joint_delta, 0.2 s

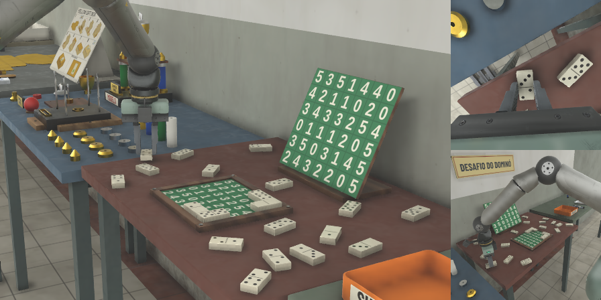R joints -21 55 18 78 -19 50 -23, 566 328 28, 0 0 -100, 92 -40 0, 27. Torso joints 501. Base. Camera -6 -1122 475, 46 84 -28, 88 -48 0

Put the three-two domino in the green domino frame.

R516470507524502507483473
